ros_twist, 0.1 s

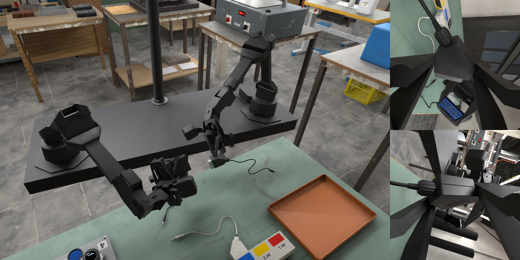R 415 -82 117, -68 71 -16, -45 -23 86, 50. L 434 30 133, 91 -34 -25, 13 -35 93, 46. Camera 965 -256 718, -73 29 -62, 35 94 2

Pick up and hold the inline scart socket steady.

right_twist: {linear: {x: 0.028, y: -0.038, z: 0.015}, angular: {x: 0.08, y: 0.54, z: 0.01}}
right_gripper: {position: 0.040}
left_twist: {linear: {x: -0.032, y: -0.094, z: 0.056}, angular: {x: 0.00, y: -0.76, z: -0.12}}
left_gripper: {position: 0.036}
